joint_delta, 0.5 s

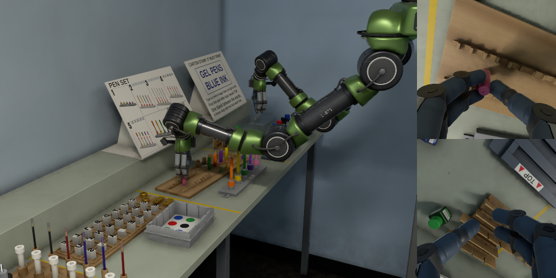R joints 1 35 101 -28 -103 -149, 644 -277 1024, 0 0 -100, -69 72 0, 14, tips 0 -16 146, 12 15 147, -12 16 147. L joints 14 43 64 42 -106 98, 700 306 912, 1 0 -100, 17 -99 0, 3, tips 0 12 145, 12 -9 147, -12 -9 147. Torso joints 575. Base. Camera -95 1711 1545, 42 -85 -30, -90 -44 0

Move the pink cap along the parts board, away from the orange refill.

R500500500500500500501t500500500i500501500m500500500 L500500501500500500515t500507501i500491500m500491500 B500500500
